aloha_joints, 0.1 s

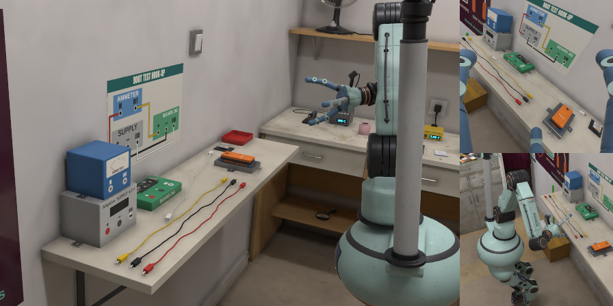R joints 83 24 115 67 106 -48, 241 -295 295, 81 57 -15, 55 -82 -17, 142, tips 0 -82 147, 71 41 147, -71 41 147. Torso joints 269. Base. Camera -60 1276 644, 33 -89 -33, -93 -37 7
[1.450, 0.424, 2.012, 1.169, 1.857, -0.840, 1.00, 0.000, -0.082, 0.147, 0.071, 0.041, 0.147, -0.071, 0.041, 0.147, 0.269, 0.000, 0.000, 0.000]

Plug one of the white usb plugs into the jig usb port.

[1.451, 0.428, 2.007, 1.168, 1.858, -0.838, 1.00, 0.000, -0.082, 0.147, 0.071, 0.041, 0.147, -0.071, 0.041, 0.147, 0.269, 0.010, 0.016, -0.016]
